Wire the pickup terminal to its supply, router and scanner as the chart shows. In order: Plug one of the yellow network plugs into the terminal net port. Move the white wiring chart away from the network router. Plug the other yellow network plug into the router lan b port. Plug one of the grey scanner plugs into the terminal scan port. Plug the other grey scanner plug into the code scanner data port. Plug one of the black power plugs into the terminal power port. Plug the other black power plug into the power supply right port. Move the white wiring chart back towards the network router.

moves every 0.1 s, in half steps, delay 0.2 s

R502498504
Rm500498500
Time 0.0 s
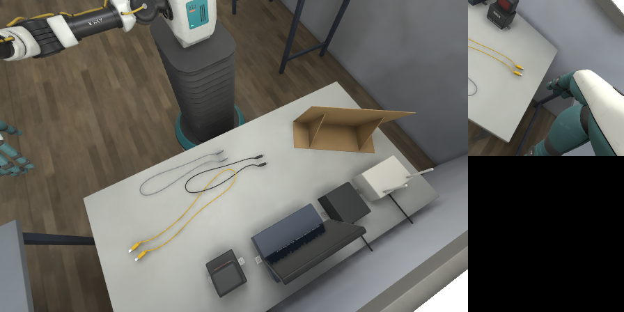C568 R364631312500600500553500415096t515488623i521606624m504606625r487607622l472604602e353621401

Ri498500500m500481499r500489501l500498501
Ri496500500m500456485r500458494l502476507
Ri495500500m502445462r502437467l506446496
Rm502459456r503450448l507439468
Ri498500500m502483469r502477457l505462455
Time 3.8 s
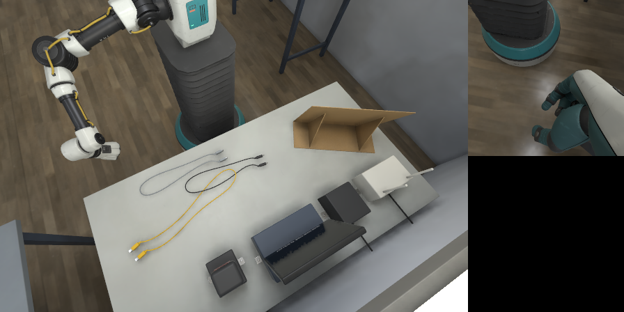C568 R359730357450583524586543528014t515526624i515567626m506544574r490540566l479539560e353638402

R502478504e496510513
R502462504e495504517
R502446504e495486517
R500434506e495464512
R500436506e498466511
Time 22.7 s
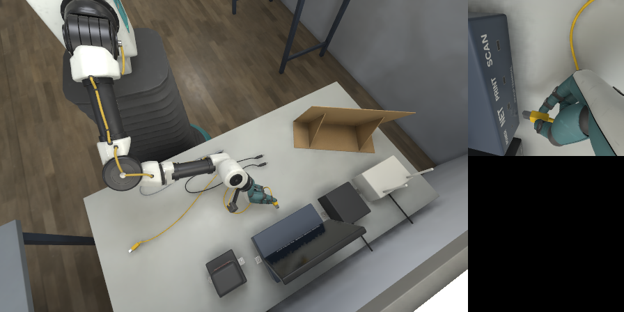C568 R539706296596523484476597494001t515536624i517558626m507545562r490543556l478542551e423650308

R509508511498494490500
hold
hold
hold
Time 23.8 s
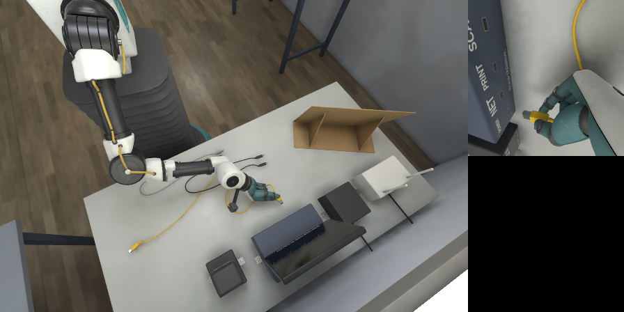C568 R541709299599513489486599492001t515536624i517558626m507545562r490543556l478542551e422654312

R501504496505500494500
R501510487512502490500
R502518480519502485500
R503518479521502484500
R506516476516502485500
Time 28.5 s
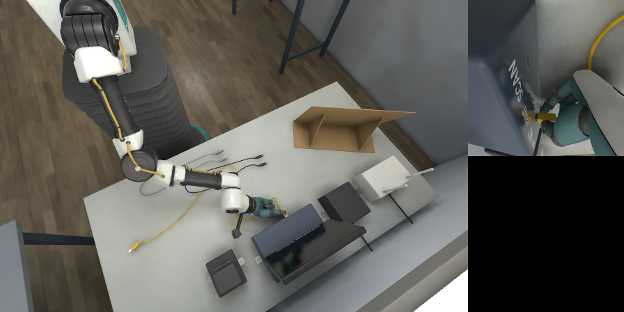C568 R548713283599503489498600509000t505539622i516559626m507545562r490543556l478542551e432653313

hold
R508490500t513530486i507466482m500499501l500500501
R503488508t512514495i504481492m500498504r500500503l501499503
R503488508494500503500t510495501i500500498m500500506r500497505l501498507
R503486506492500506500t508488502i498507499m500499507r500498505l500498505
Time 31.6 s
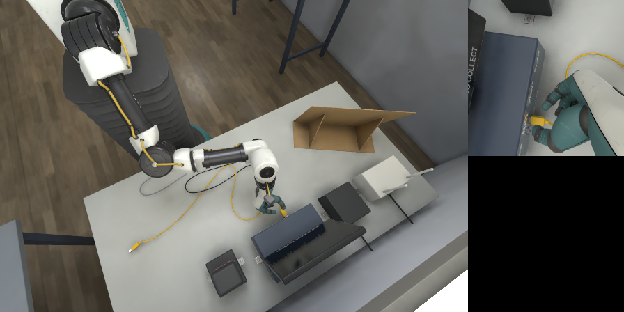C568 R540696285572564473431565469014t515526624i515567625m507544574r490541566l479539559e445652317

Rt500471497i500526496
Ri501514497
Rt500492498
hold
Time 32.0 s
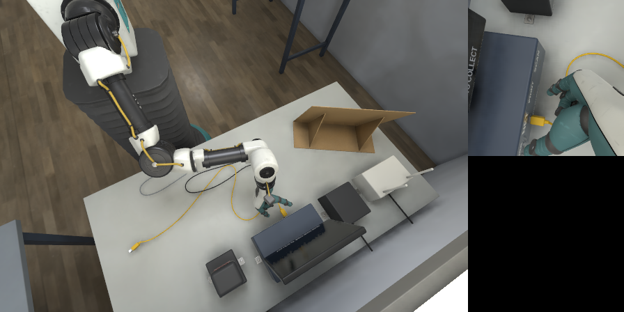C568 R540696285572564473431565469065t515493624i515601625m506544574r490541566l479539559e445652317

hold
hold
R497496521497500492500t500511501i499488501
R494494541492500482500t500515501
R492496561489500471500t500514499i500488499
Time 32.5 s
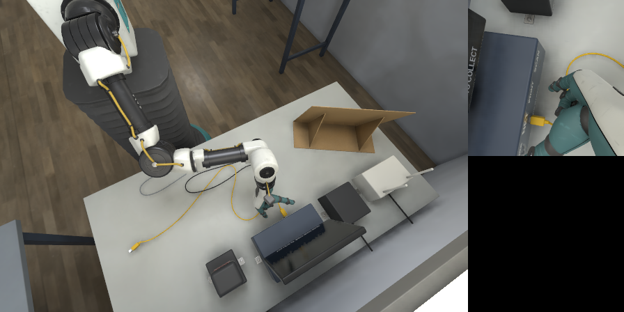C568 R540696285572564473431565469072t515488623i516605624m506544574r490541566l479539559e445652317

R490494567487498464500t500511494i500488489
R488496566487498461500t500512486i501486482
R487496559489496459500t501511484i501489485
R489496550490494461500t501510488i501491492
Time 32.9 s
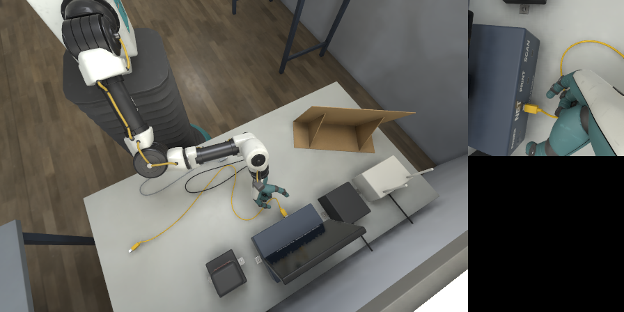C568 R540695294581550470442573465045t515505622i515587622m506544574r490541566l479539559e437656318

R487496546490494461500t501512495i501490499
R487494543489494459500t501508498i501495500
R486494542489492459500t501503499i501495500
R487492540489490459500
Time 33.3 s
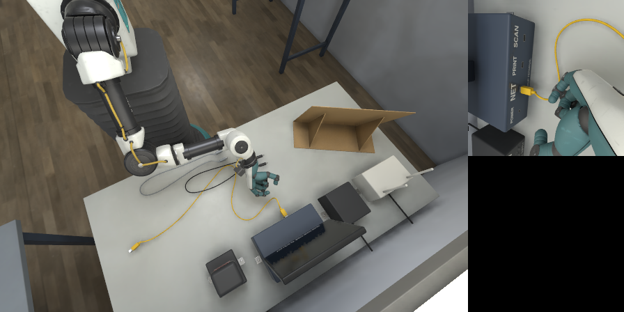C568 R538694305593522470466584457021t516522607i517571608m506544574r490541566l479539559e424664323

R489492539490490461500t500499500i500498500
R489492541490488461500t500502500
R489490541490488461500t500503500
R492490544489486462500t500504499i501495498m500500499r500500499
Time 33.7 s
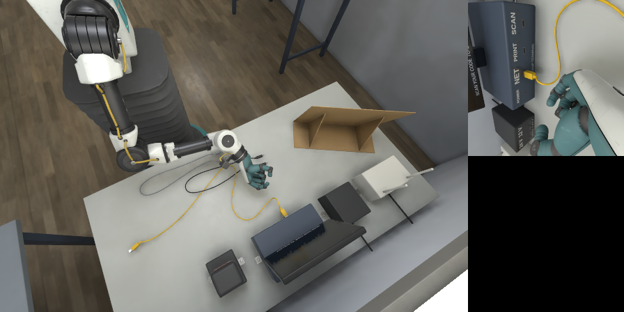C568 R536692313597495474491586450018t517523606i517568608m506544574r490541566l479539559e416668327

R494490544487486464500t500502500i500499500m499500500r500499500
R497492538490486469500i500501500
R498492531494488478500t500500501m500500501r500500501
R499494518495492487500
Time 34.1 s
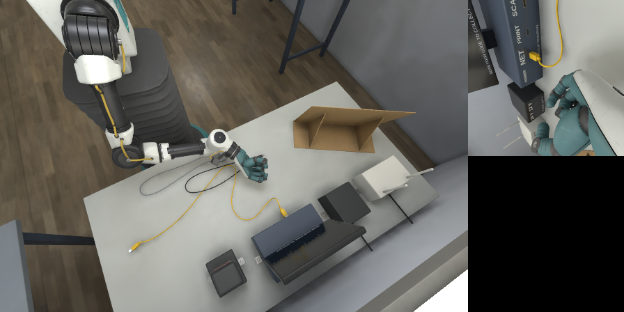C568 R534690321594471484516582445013t517527606i518565607m506544574r490540566l479539559e412670331

hold
R500496503
hold
hold
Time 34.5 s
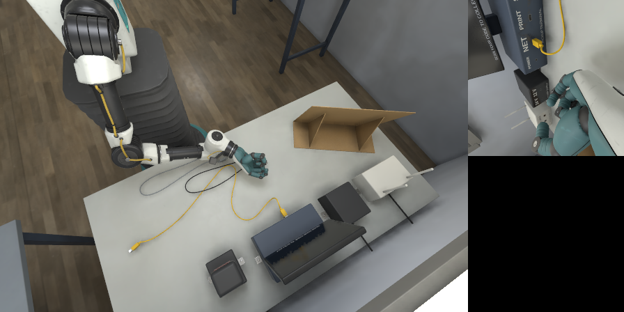C568 R534689324592463488525579444014t517527607i517568607m506544575r490540566l479539559e411670330

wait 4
B502501499
B508503496
B517505492
R506498505 B527508487
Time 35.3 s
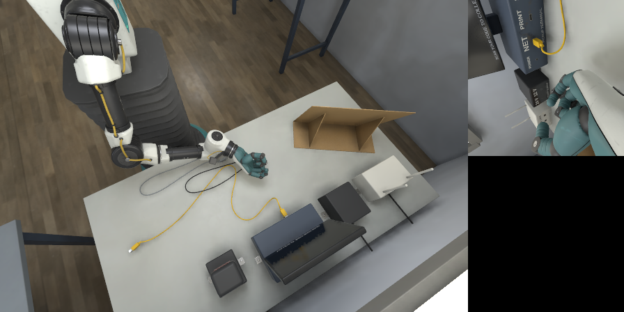C568 R534689324592463488525579444014t517527607i517568607m506544575r490540566l479539559e412670331

B535510483
B542513480
B548514478
B551515476
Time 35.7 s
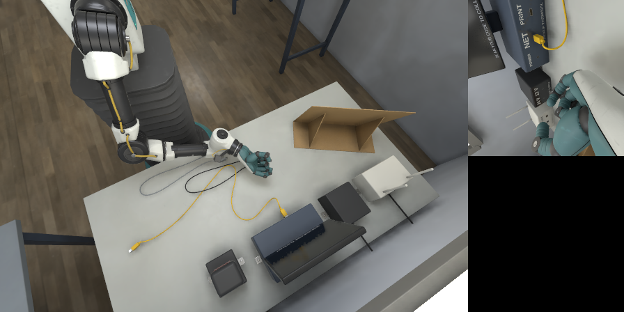C568 R541689325592463485522579443014t517527607i517568607m506544575r490540566l479539559e421670339

B552515475
B551515475
B550514476
B547514478
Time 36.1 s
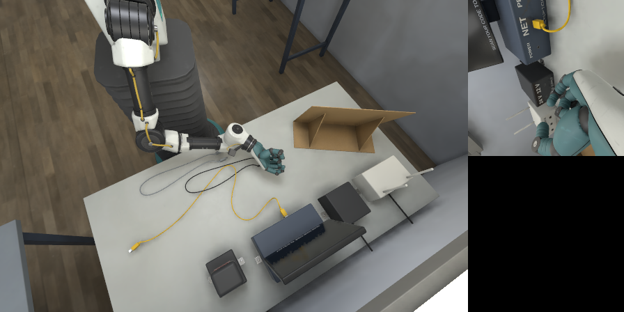C568 R553689327590463478518579441014t517527607i517568607m506544575r490540566l479539559e433670348

B541512481
B534510484
B525507488
B516505492
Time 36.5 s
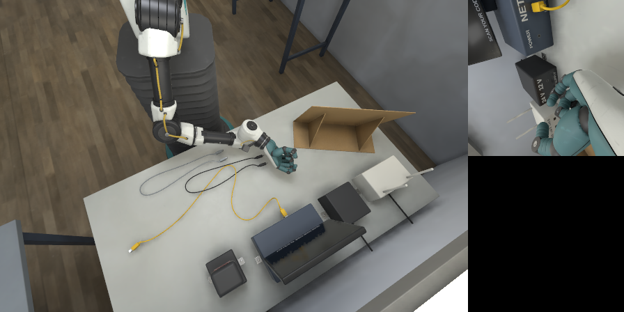C568 R563689328589463474515579440014t517527607i517568607m506544575r490540566l479539559e443670355

hold
hold
hold
hold
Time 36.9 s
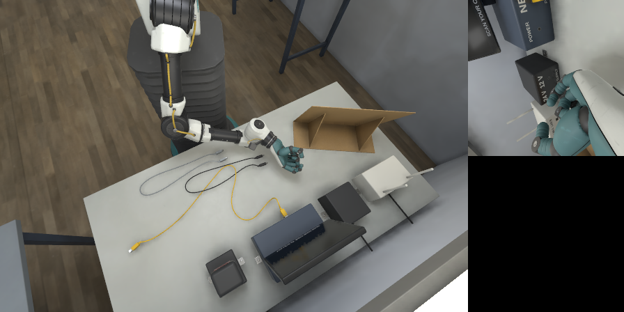C568 R567689328588463471513579440014t517527607i517568607m506544575r490540566l479539559e448670358

hold
hold
R507488498501492499500
R508476491503482497500
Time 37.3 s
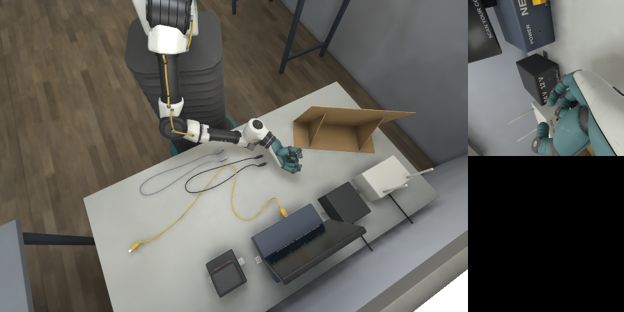C568 R566689328588463471514579440014t517527607i517568607m506544575r490540566l479539559e448670358

R514466485503470497500
R516466482504464501500
R522474485506460508500
R524486489505460515500
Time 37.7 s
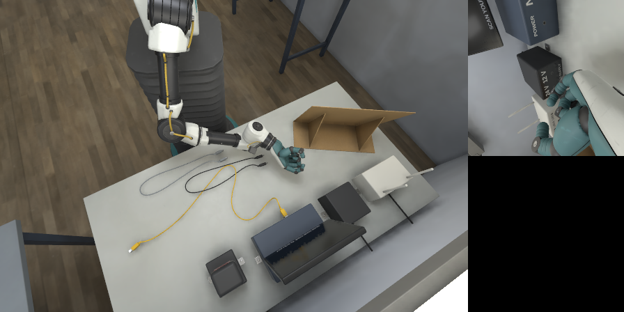C568 R569685327591462482522580444014t517527607i517568607m506544575r490540566l479539559e446662347

R522498494505464521500
R524506495504466525500
R521512495504470528500
R520512499504472528500
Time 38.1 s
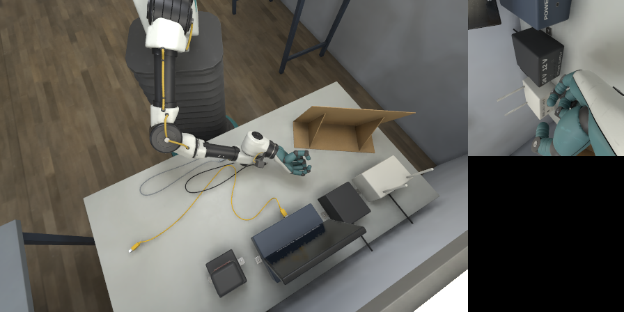C568 R572683325595470502527583452014t517527607i517568607m506544575r490540566l479539559e448651335

R514506505502476524500e526458467
R510504504502482518500e530448465
R506508500499488518500
R504510498501490517500
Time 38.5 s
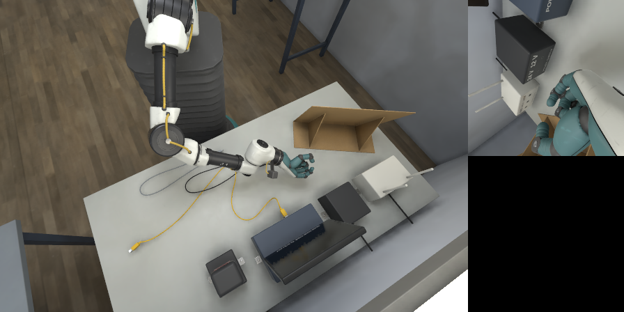C568 R576686325597487521521589459014t517527607i517568607m506544575r490540566l479539559e453640326

R504506501502486521500
R503504503504482525500
R499504501505478532500
R494504497506480535500
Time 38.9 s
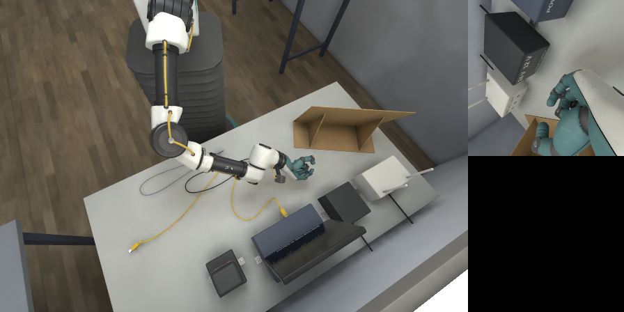C568 R576689324596499529513591462014t517527607i517568607m506544575r490540566l479539559e456635324

R488502495504484539500
R483502492503488541500
R476504488500492541500
R470506483497498541500
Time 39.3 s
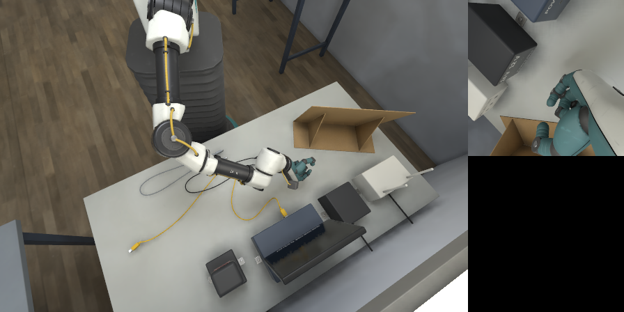C568 R575692324589519541495594465014t517527607i517568607m506544575r490540566l479539559e461627320

R467508474493504540500
R464510469489512539500
R462514462486516536500
R459518456481518535500
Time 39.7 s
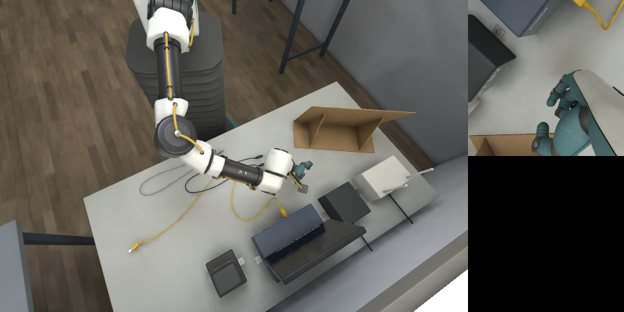C568 R569694320581543540471589463014t517527607i517568607m506544575r490540566l479539559e465621318

R457520452478520532500
R456522451476522529500
R454520452475524526500
R452522452475524524500
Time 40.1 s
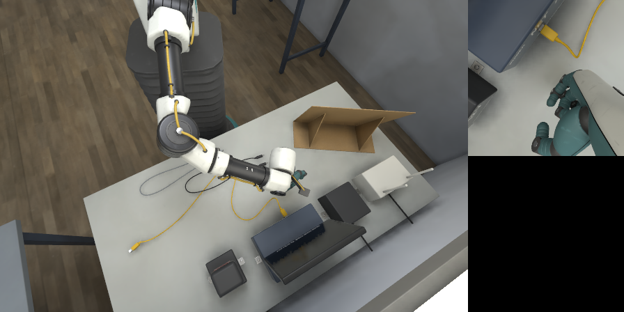C568 R561699310573564524449575458014t517527607i517568607m506544575r490540566l479539559e467620318

R455520455475522521500
R456518459477522519500
R464512469479518516500
R471508476485514513500
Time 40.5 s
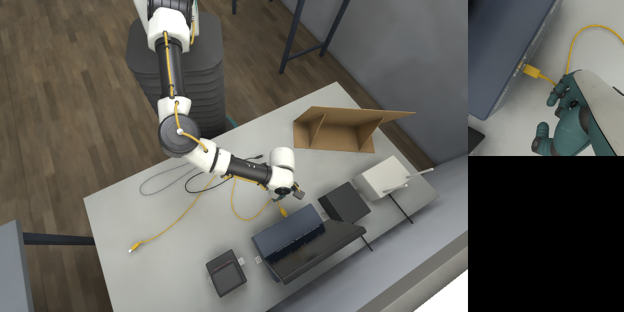C568 R552704300565576503432559456014t517527607i517568607m506544575r490540566l479539559e467622319

R483504486490510507500
R491500495
hold
hold
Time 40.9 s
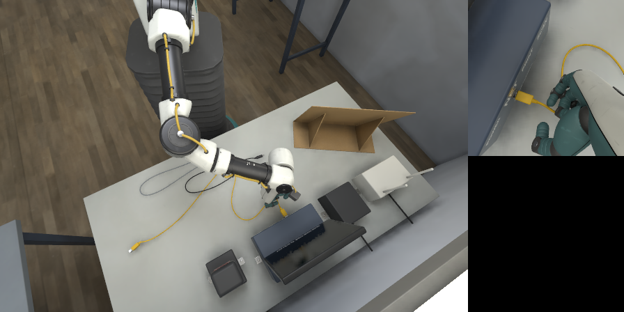C568 R547707295559580490424550458014t517527607i517568607m506544575r490540566l479539559e467624319

hold
hold
R499498501
R497498503
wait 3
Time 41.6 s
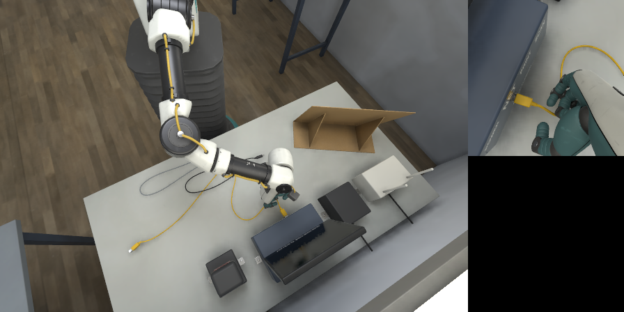C568 R546707295559580490424550458014t517527607i517568607m506544575r490540566l479539559e467624319

R501508496
R504518487499498501500
R505530480
R505530480
R504530484
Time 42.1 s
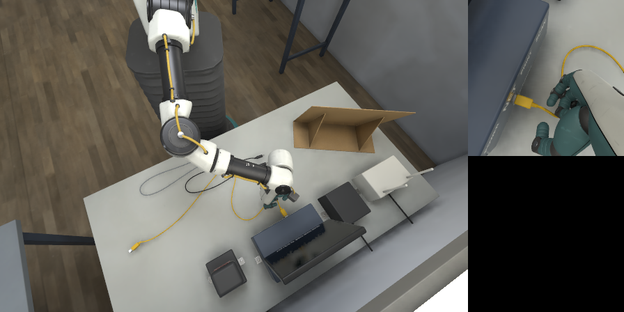C568 R547709293558581490424550458014t517527607i517568607m506544575r490540566l479539559e467629321

R503522491
R501516499
R501510501
R500506503
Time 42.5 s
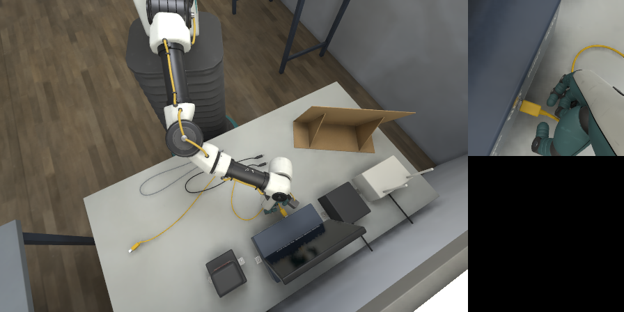C568 R548715290558581490424549457014t517527607i517568607m506544575r490540566l479539559e468634324

hold
hold
Rt500505500i500496501
hold
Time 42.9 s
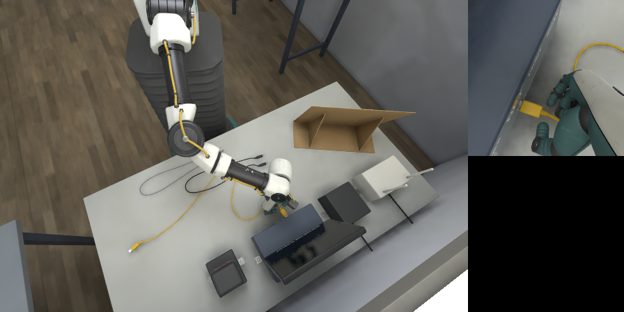C568 R548717290558581490424549457014t517527607i517568607m506544575r490540566l479539559e469635324

Ri500495500
Ri501494500
Rt500501500i501494500
Rt500501500i500495500
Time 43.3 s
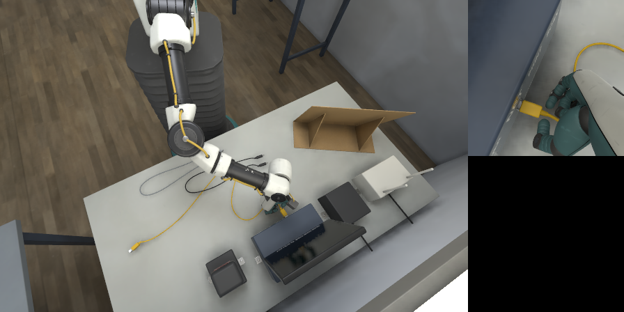C568 R548717290558581490424549457006t517532607i518562608m506544575r490540566l479539559e469635324

Rt500503500i500494500
Rt500503500i500494500
Rt500504500i501494500
Ri501494499
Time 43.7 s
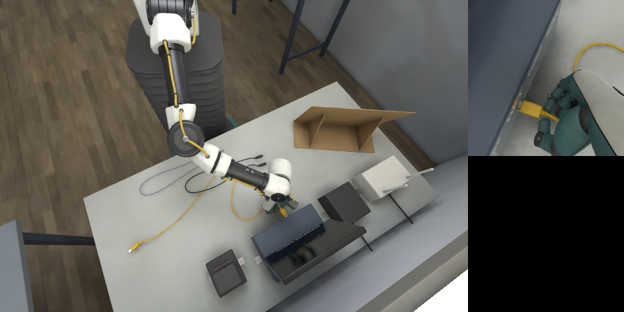C568 R548717290558581490424549457000t517534607i519555609m506544575r490540566l479539559e469635324

Rt500503499i501495498
Rt500501498i500497498
Rt501505497i501494496m500500498r500500498l500500499
Rt501509495i502491494m500500497r500500497l500500497
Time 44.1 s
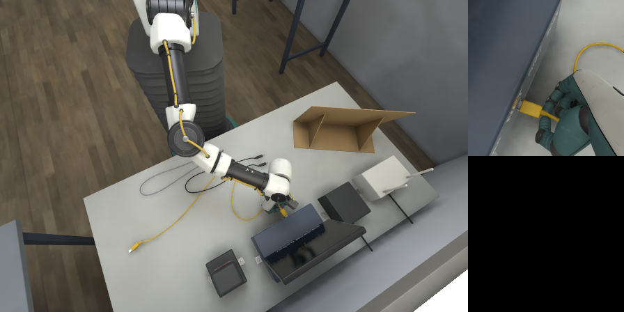C568 R548717290558581490424549457000t517536607i519551608m506544575r490540566l479539559e469635324

Rt501511494i502490493m500500497
R503494497i502490494m500500497r500500497l501500497
R505494494t502508496i502492495m500500497r500500497
R507492490t501507497i501493496m500500497l501501498
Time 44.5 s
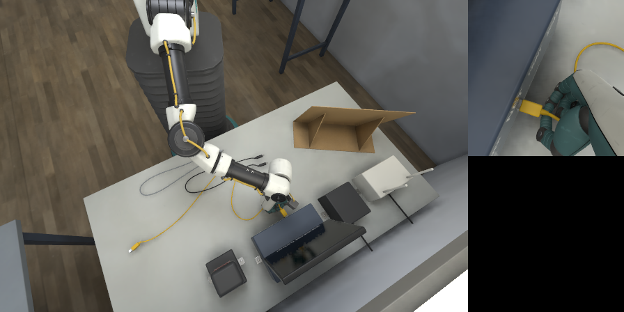C568 R548717290558581490424549457000t517539605i520548606m506544571r490540563l479539556e469636325

R507492490t502509496i502492495m500500497r500500497l500500498
R509492487t502510495i502491494m500500497l500500498
R512492484t502511494i502490493m500500497r500500497l500500498
R515490481i502489492m500500497l500501498
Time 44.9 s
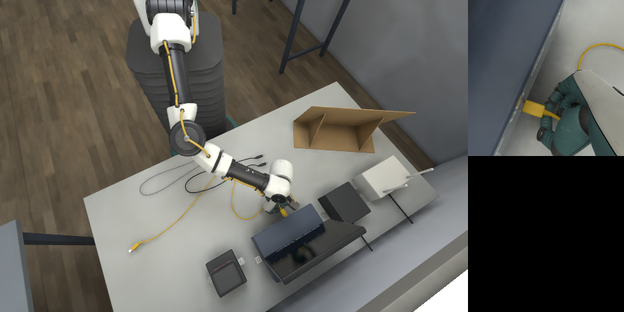C568 R549717289558581490424549458000t517539606i520548607m507544567r491540560l479540554e470637325

R513490480m500500497r499501498
R512490481t503511494m500501498l500501499
Ri502489492m500501498l500501499
Rr500501499
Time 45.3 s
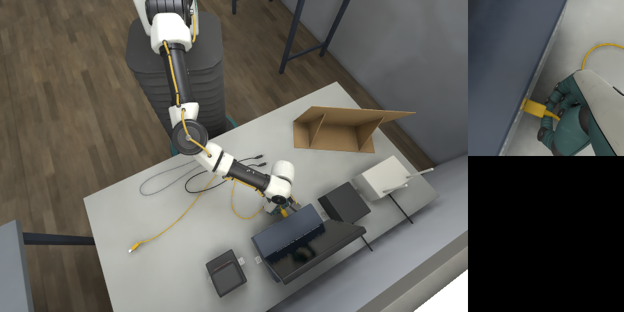C568 R550717289558581490424550458000t516539606i520549607m507544564r490541557l479541552e471638326

hold
Rr500502499
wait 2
R506484481
R506482479
R506480476
R506480473
hold
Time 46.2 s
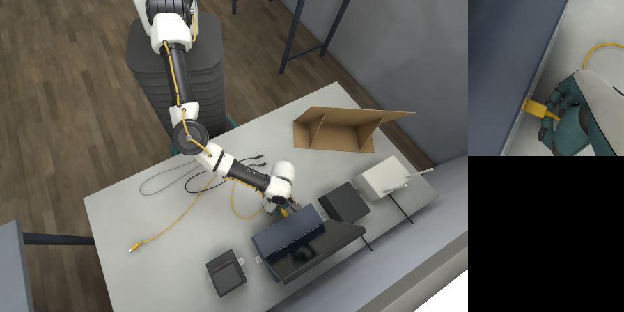C568 R550717289558581490424550458000t515539606i520549607m507545563r490543556l478542551e471638326

hold
hold
R502480486
R498480493
